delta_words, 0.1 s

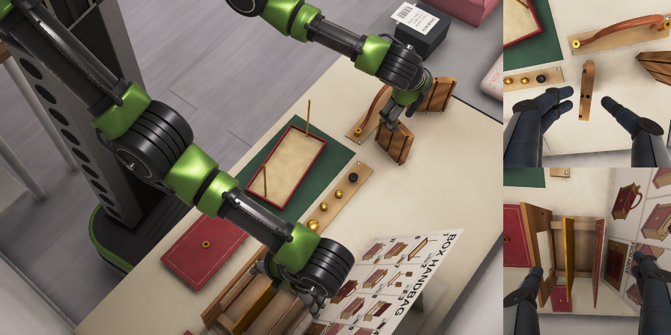R 23 1094 356, 0 100 0, 84 0 -54, 126, tips 0 -75 146, 12 74 147, -12 74 147. L 308 1113 777, -3 100 -2, 83 4 56, 40, tips 0 29 145, 12 -28 147, -12 -28 147. Base. Camera 2039, -4 86 50, 100 4 0

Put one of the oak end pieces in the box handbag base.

R right 0 L down 19 near 1 tipaway 0 close 1t500500500i500500500m500500500 B500500500
